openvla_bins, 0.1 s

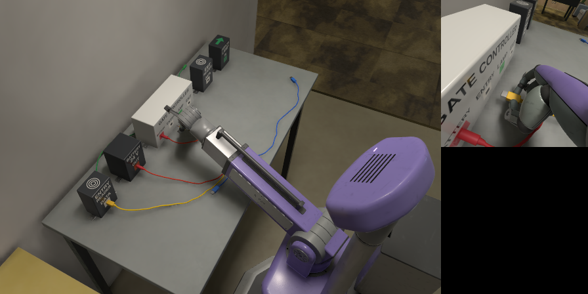R -149 -73 1537, -42 51 75, 47 -59 66, 0, tips 18 35 105, 20 59 104, 7 33 70, -8 29 64, -17 31 56. Base. Camera 1156, 0 -65 -76

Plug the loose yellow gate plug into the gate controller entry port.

127 128 128 129 128 128 0 128 128 128 128 128 128 128 128 128 128 128 128 128 128 128 128 128 128
